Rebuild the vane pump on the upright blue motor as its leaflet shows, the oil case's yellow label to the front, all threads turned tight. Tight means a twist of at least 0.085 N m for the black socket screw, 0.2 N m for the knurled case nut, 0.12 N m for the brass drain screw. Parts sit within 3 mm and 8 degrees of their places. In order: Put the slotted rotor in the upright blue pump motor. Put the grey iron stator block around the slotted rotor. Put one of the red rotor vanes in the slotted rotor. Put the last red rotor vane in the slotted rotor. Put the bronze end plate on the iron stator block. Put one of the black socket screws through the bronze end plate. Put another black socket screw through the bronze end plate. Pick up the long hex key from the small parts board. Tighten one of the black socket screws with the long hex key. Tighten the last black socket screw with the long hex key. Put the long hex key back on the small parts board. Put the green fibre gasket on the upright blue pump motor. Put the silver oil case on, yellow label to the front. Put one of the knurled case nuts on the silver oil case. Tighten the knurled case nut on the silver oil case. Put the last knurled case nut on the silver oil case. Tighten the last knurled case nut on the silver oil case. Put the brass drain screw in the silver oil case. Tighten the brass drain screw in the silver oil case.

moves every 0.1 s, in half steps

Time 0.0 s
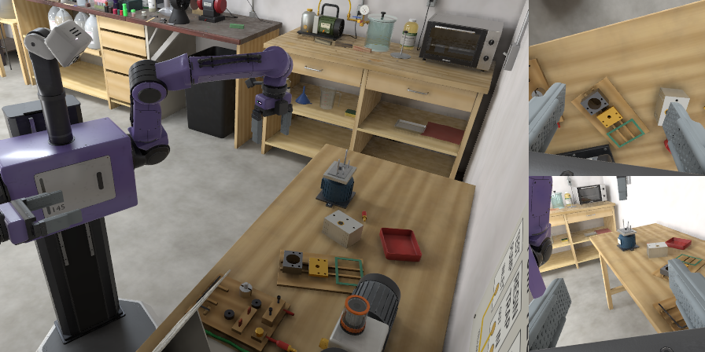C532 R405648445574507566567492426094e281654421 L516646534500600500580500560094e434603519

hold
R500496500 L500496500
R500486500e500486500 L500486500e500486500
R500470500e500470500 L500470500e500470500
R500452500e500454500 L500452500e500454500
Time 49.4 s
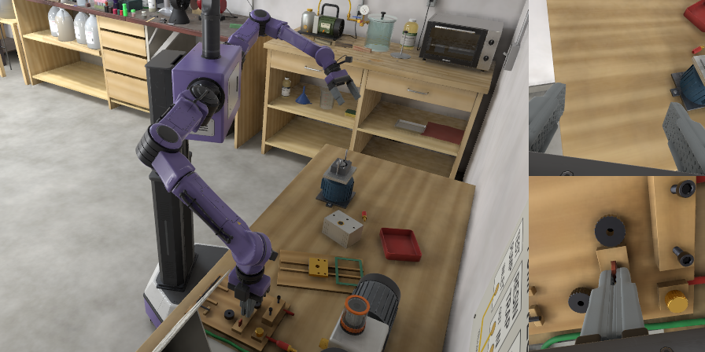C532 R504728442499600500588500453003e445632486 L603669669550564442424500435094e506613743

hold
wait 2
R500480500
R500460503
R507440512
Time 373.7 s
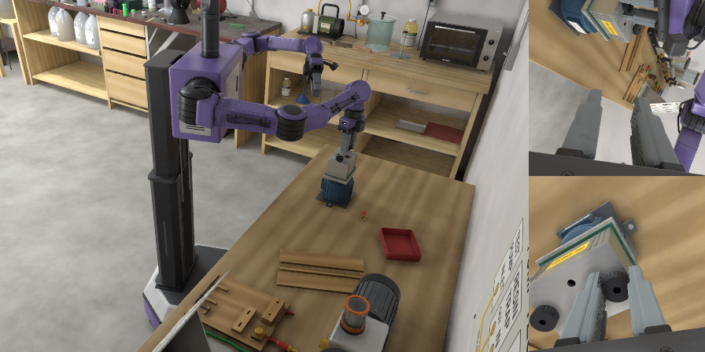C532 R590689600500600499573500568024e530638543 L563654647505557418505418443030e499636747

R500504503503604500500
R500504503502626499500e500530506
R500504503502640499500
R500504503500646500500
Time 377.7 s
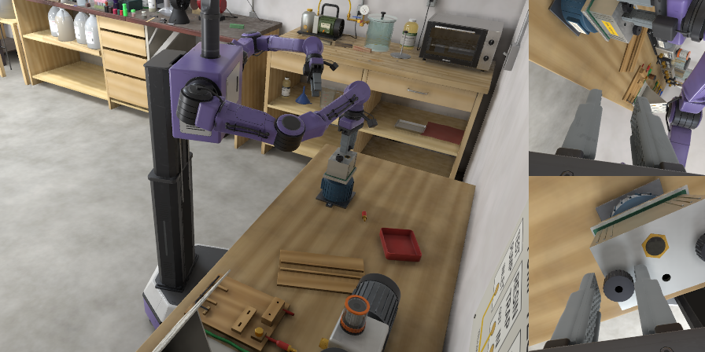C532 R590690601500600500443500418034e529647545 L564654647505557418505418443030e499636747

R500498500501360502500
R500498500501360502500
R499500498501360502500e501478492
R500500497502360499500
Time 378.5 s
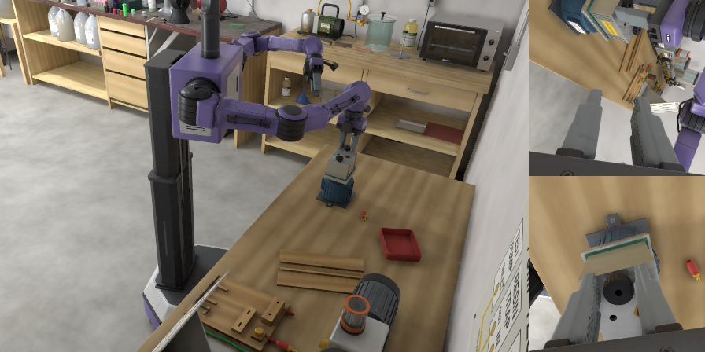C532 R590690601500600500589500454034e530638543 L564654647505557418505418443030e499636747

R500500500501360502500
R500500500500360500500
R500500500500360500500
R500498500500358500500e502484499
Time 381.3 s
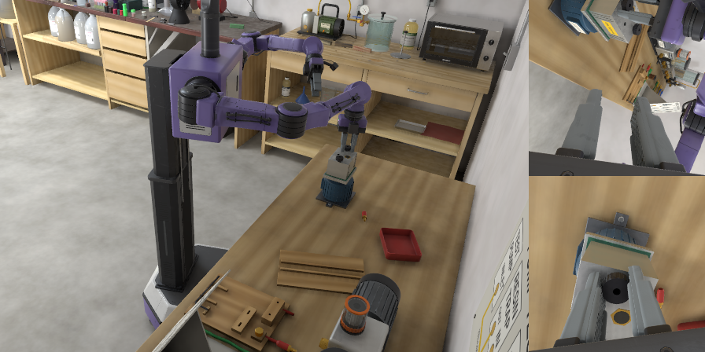C532 R590690600500600500600500496024e530636543 L563654647505557418505418443030e499635747

R500500506500640500500
R500500506502640499500
R500500506502642499500e500530506
R500500506502642499500
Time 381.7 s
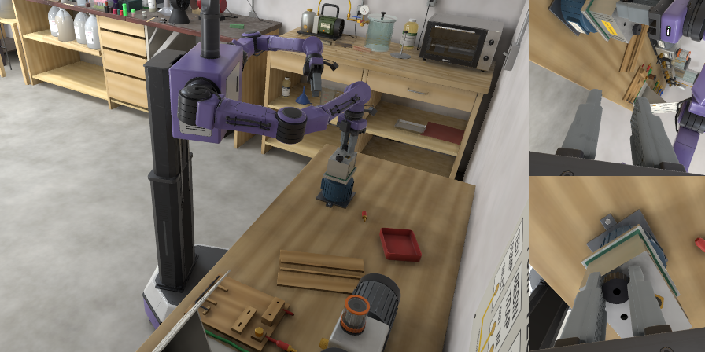C532 R590690600500600500555500416024e530640543 L564654647505557418505418443030e499636747

R500500506500640500500
R500500506500640500500
R500500506500640500500
R500500506500640500500
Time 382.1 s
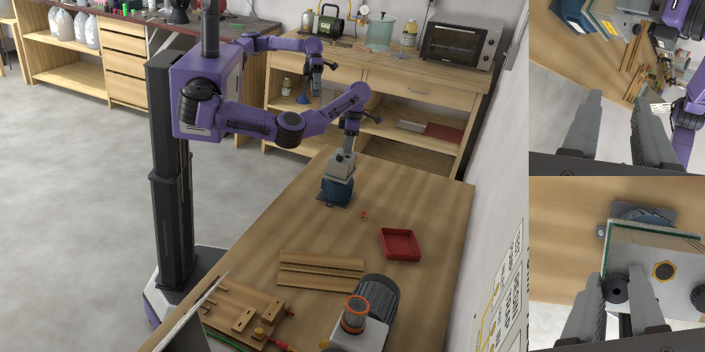C532 R590690600500600500475500403024e530644544 L563654647505557418505418443030e499636747

R501500504500640500500
R501500504500640500500e495530512
R501500504500642500500
R501500504500642500500
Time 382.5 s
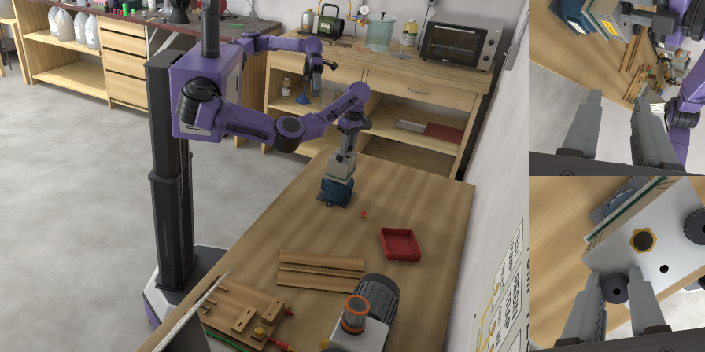C532 R590690600500600500417500445024e529649546 L563654647505557418505418443030e499635747

R500500506500642500500
R500500506500640500500
R500500506500640500500
R500500506500638500500
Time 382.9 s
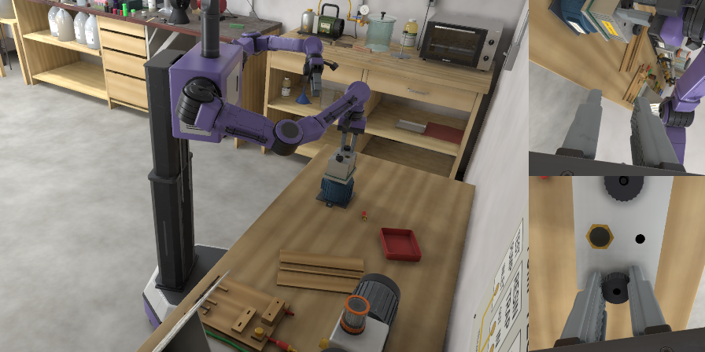C532 R590690600500600499403500525024e528653548 L564654647505557418505418443030e499635747

R498500504502624499500e494530518
R498500504502604499500
R498500504502566499500
R498500504502534499510
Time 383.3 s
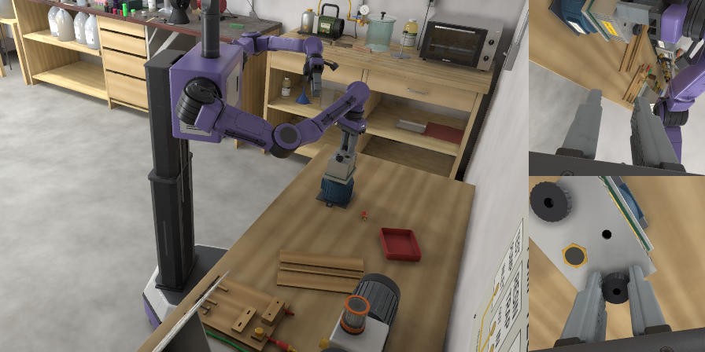C532 R590690600500600500440500580024e527657550 L564654647505557418505418443030e499636747

hold
R500500503
R501500502500500500500
R502500499500494500500
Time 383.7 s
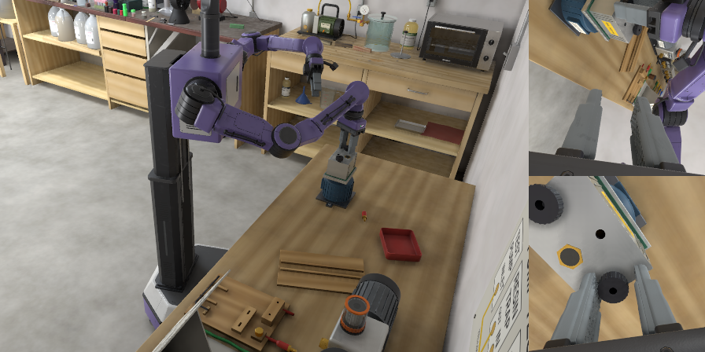C532 R590690601500600500441500581034e527657551 L563654647505557418505418443030e498636747

R502500499500470500500
R499498498500438500500
R500498500500402500500
R500498500500378500500
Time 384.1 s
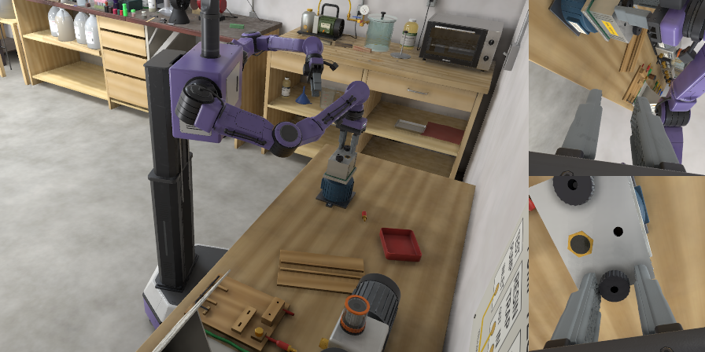C532 R590690601500600500414500552034e528655549 L563654647505557418505418443030e499636747

R500500500500364500500
R499500498500360500500
R499500498500358500500
R499500498500358500500
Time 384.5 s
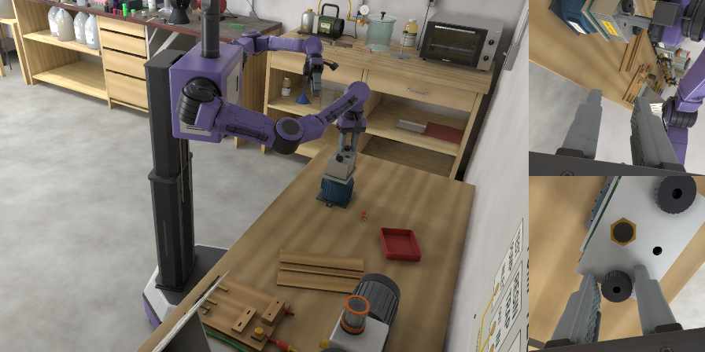C532 R590690601500600500404500471034e529650546 L564654647505557418505418443030e499636747

R500498500500358500500e505480493
R500500500500360500500
R500500500501360502500
R500500500500360500500
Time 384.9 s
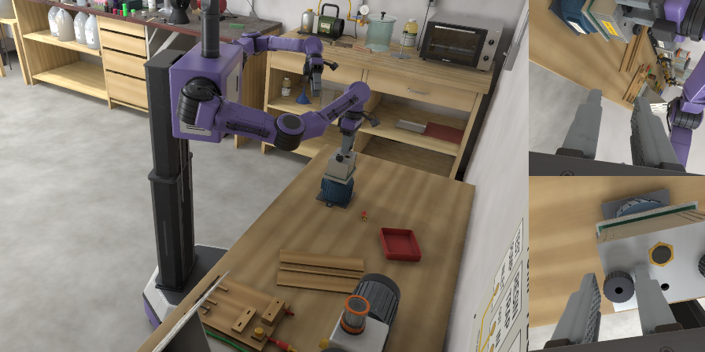C532 R590690601500600500459500409034e529647545 L564654647505557418505418443030e499636747

R500498500500360500500
R500498500500360500500
R500500500500358500500
R500500500500358500500
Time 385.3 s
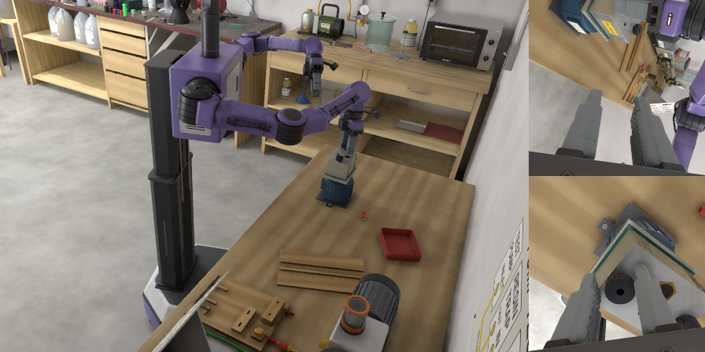C532 R590690601500600500542500409034e530641544 L563654647505557418505418443030e499636747

R499500498500358500500e500484494
R499498498501360502500
R500498500501360502500
R500500500501360502500
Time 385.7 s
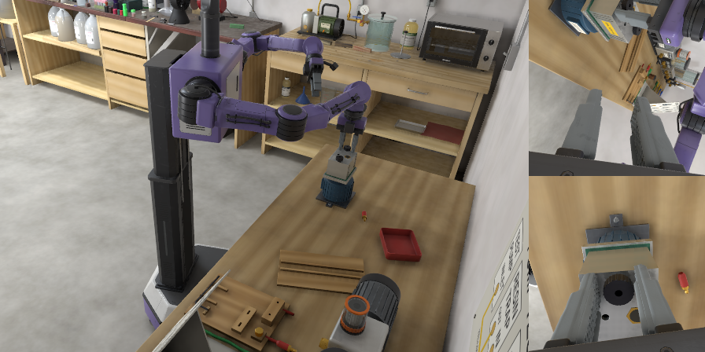C532 R590690601500600500596500471034e530638543 L564654647505557418505418443030e499635747

R500500500500358500500
R500500500500358500500
R500498500500360500500
R500500500501360502500
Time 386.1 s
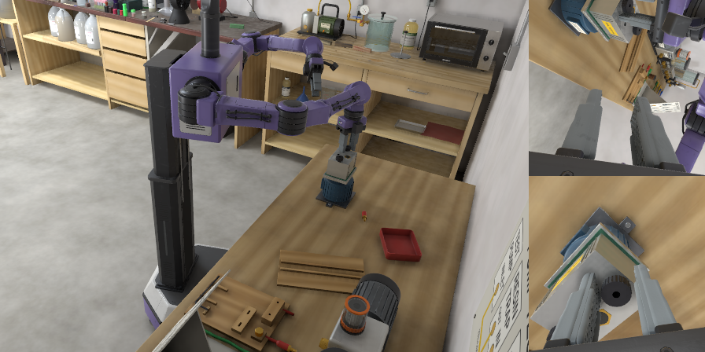C532 R590690601500600500585500553034e530634543 L564654647505557418505418443030e499635747

R500498500501360502500e499488498
R500500500500362500500
R500500500500374500500
R499500498500396500500
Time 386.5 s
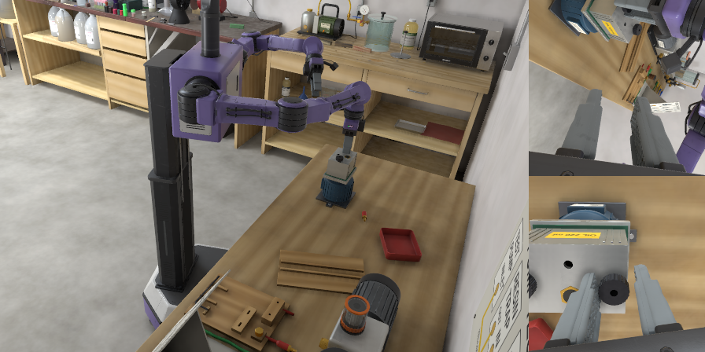C532 R590690601500600500521500598034e530631543 L564654647505557418505418443030e498635747

R499498498500434500500
R500498500500468500500
R500500500
hold
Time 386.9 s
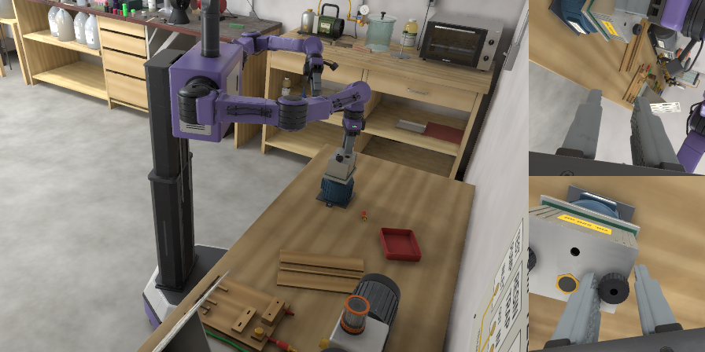C532 R590690601500600500500500600034e530630543 L563654647505557418505418443030e498635747

hold
R500500500500502500483
hold
hold
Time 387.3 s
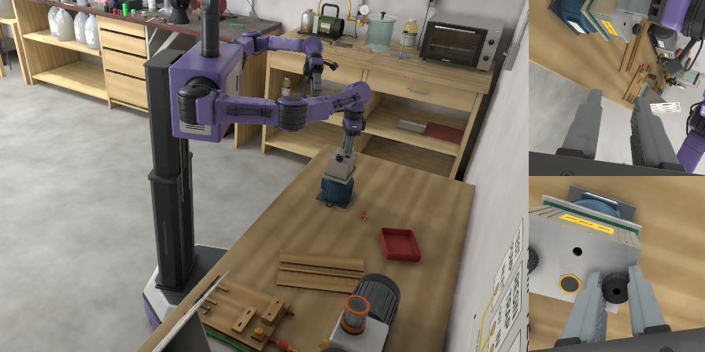C532 R590690600500600500501500600024e530630543 L563654647505557418505418443030e499635747

hold
R498500504500516500492
R498500504500544500500
R498500504500582500500
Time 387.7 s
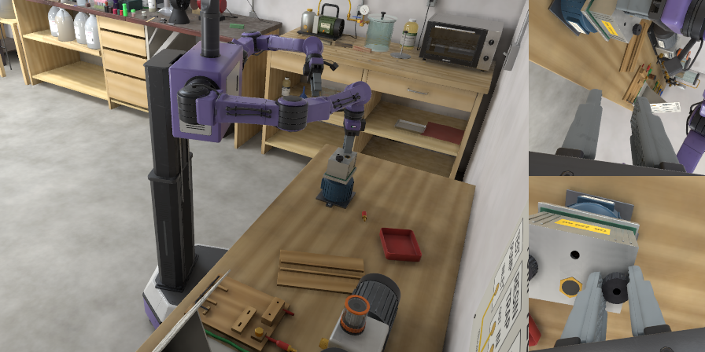C532 R590690600500600500515501599024e530630543 L564654647505557418505418443030e499635747

R498500504500612500500
R498500504500632500500
R498500504502640499500e500524500 Le501500502
R500500506502642499500
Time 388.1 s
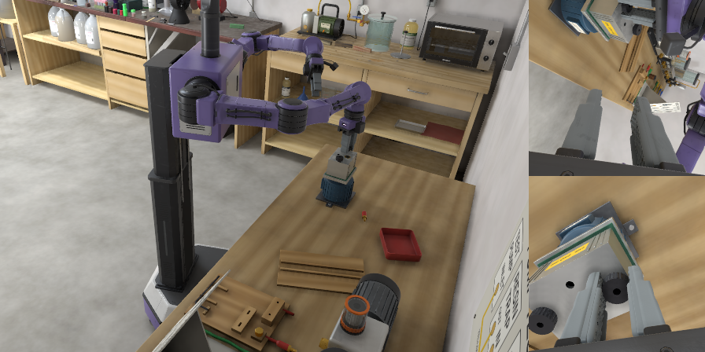C532 R590690600500600499579500561024e530632543 L564654647505557418505418443030e498635747

R500500506502642499500
R500500506500642500500
R500500503500642500500
R500500503500642500504e497524500
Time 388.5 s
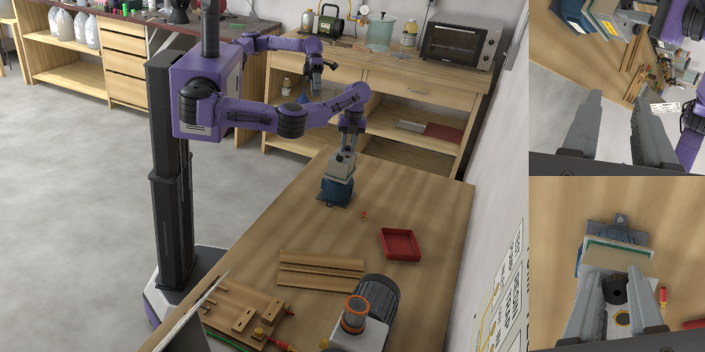C532 R590690601500600500598500481023e530636543 L564654647505557418505418443030e498635747

R500500503500642500500
R500500503500644500500
R498500504500644500500
R498500504500642500500e497528505
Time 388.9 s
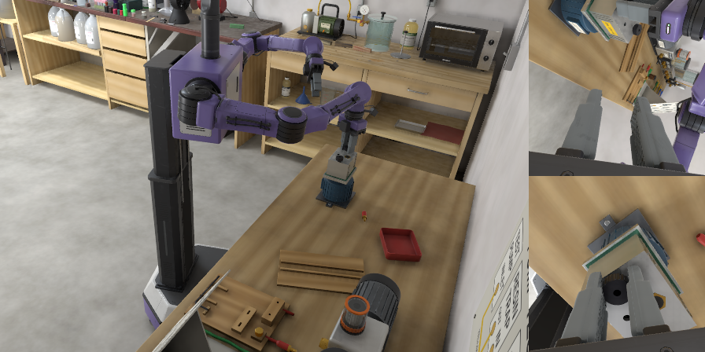C532 R591690601500600500550500413023e530640543 L564654647505557418505418443030e499636747

R498500504500642500500
R498500504500642500500
R498500504500644500500
R498500504500642500500
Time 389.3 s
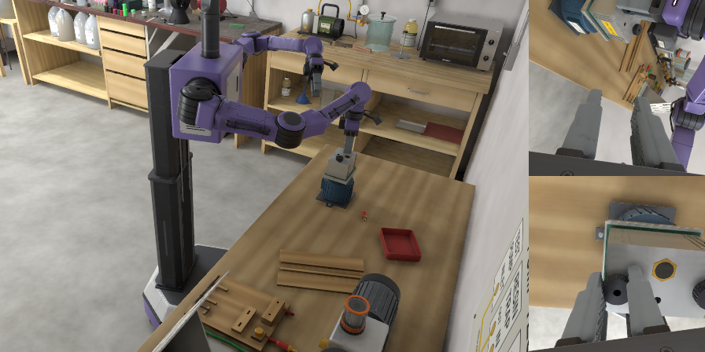C532 R591690600500600500478500402023e530644544 L564654647505557418505418443030e499635747

R497500505500642500500
R497500505500642500500e495532512
R497500505500642500500
R498500507500642500500
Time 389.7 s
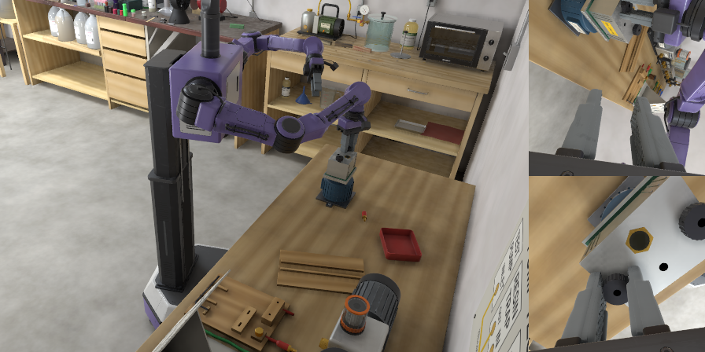C532 R591690600500600500412500452023e529649546 L564654647505557418505418443030e499635747

R498500507500642500500
R498500507500642500500
R500500506502642499500
R500500506502634499500
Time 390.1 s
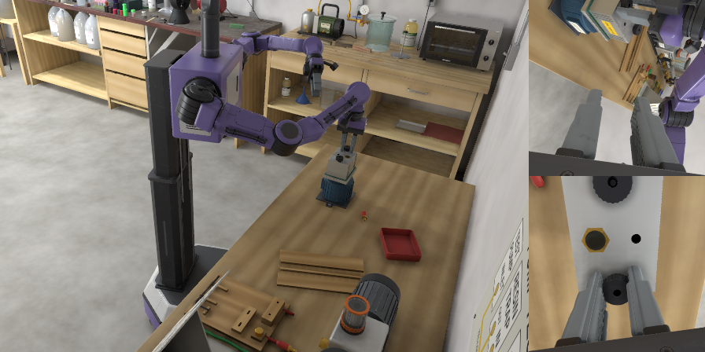C532 R590690600499600499406500534023e528653548 L563654647505557418505418443030e499635747

R501500507502618499500
R501500507500588500500
R501500507502550499500
R502500506502520499511
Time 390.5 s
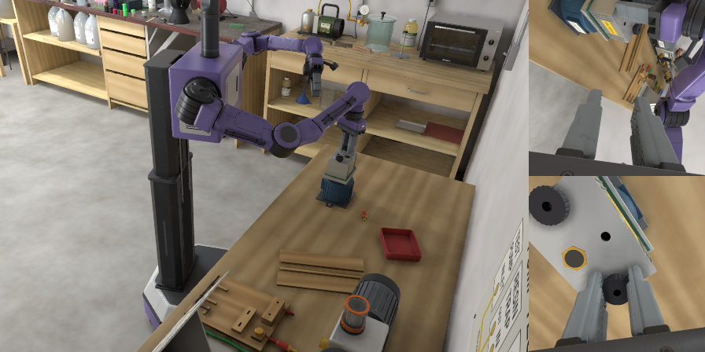C532 R590690600499600500440500580023e527656550 L563654647505557418505418443030e499635747

hold
hold
R500500500500500500500
R497498497500484500500
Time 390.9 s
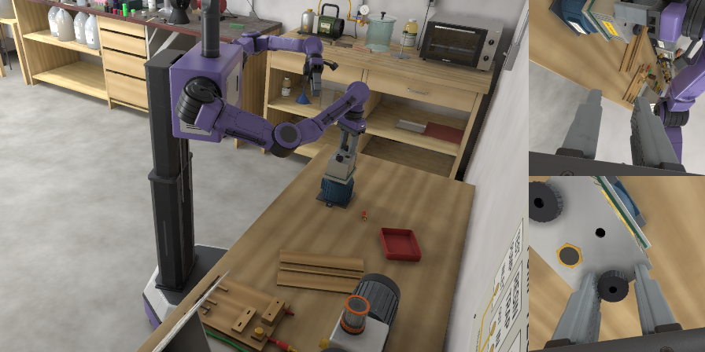C532 R590690601500600500441500581034e527656550 L564654647505557418505418443030e498635747

R499498498500454500500e500498497
R500498500500418500500
R500500500500388500500
R500500500500370500500
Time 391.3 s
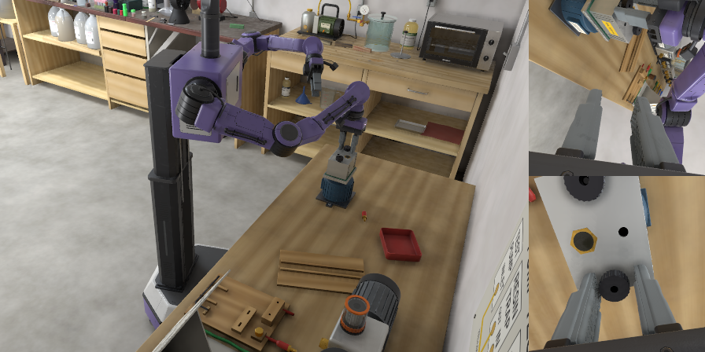C532 R590690601500600500410500543034e528655549 L564654647505557418505418443030e498635747

R499500498500362500500
R499500498500360500500
R500500500500360500500
R500500500500358500500
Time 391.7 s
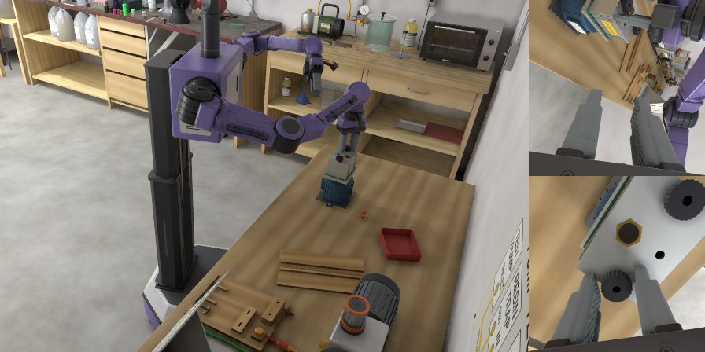C532 R590690601500600500408500461034e529650546 L564654647505557418505418443030e499635747

R500500500500358500500
R502498499500358500500e502478490
R500498500501360502500
R500500500501360502500
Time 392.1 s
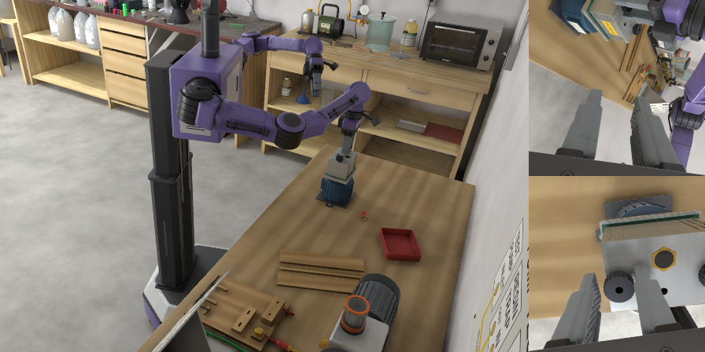C532 R590690601500600500469500405034e529645545 L564654647505557418505418443030e499635747

R500500500500360500500
R500500500502358499500
R500498500502358499500
R499498498501360502500
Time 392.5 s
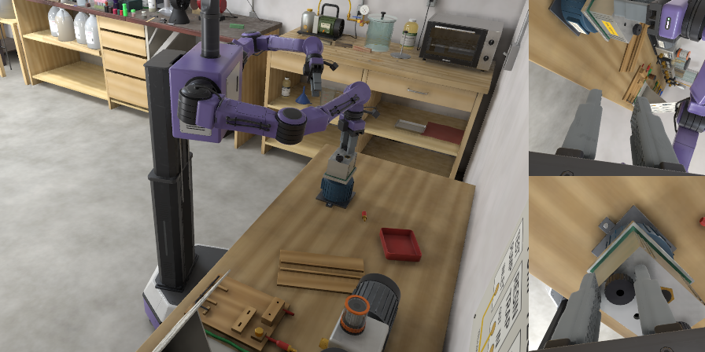C532 R590690601500600500551500414034e530641543 L564654647505557418505418443030e499635747

R499498498500360500500e502480496
R500500500500360500500
R500500500500358500500
R500500500500358500500
